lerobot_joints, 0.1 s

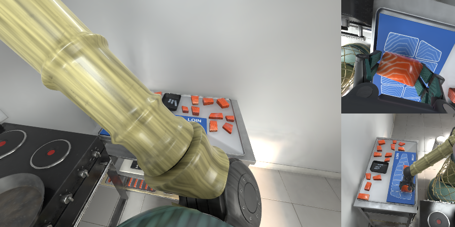R joints 136 -8 -34 114 46 -40 -76, 635 -439 81, -1 -1 -100, 28 -96 1, 88. Torso joints 627. Base. Head -59 40. Camera 94 -73 624, 39 -65 -65, -86 -51 0
{"j1.pos": 135.9, "j2.pos": -8.4, "j3.pos": -33.5, "j4.pos": 114.1, "j5.pos": 46.4, "j6.pos": -39.6, "j7.pos": -76.0, "grip.pos": 78, "t1.pos": 626.7, "forward.pos": 0.0, "left.pos": 0.0, "turn_left.pos": 0.0, "pan.pos": -59.1, "tilt.pos": 40.4}

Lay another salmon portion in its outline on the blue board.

{"j1.pos": 134.3, "j2.pos": -8.6, "j3.pos": -32.3, "j4.pos": 110.1, "j5.pos": 45.9, "j6.pos": -40.8, "j7.pos": -76.4, "grip.pos": 77, "t1.pos": 627.2, "forward.pos": 0.0, "left.pos": 0.0, "turn_left.pos": 0.0, "pan.pos": -59.1, "tilt.pos": 40.4}
